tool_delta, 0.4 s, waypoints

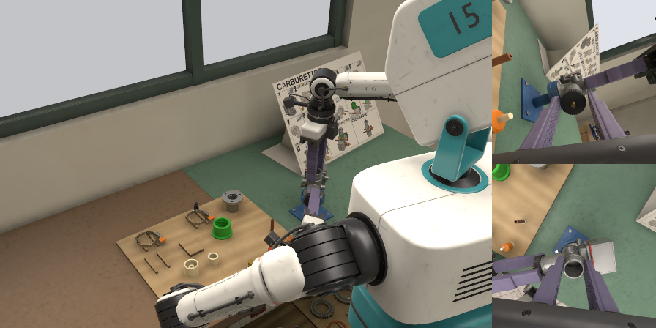R 188 772 1126, 0 100 0, 50 0 86, 34. L 176 812 1052, 19 0 98, 19 -98 -4, 49. Base. Camera 914, 0 55 83, 100 -1 0

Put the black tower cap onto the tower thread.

R500500499500500500466 L500500500499500405500 B500500500
